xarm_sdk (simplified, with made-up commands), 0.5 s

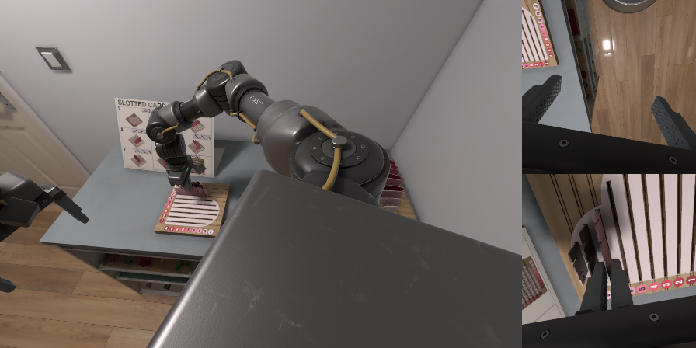R 544 -416 74, 0 0 -100, -33 94 0, 7. L 454 -56 394, 0 0 -100, 0 100 0, 110. Base. Head -66 49. Camera 82 -71 733, 27 -60 -75, -91 -41 0
right.set_servo_cartesian([543.8, -416.3, 74.3, 179.9, 0.1, -160.5])
right.set_gripper_position(51)
left.set_servo_cartesian([453.7, -56.0, 393.8, 179.9, -0.1, -180.0])
left.set_gripper_position(850)
base.move(0.0, 0.0, 0.0)
head.move(-65.5, 49.0)

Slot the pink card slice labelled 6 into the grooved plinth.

right.set_servo_cartesian([530.1, -424.0, 131.8, 179.9, 0.2, -160.5])
right.set_gripper_position(64)
left.set_servo_cartesian([453.8, -56.0, 393.7, 180.0, -0.1, -180.0])
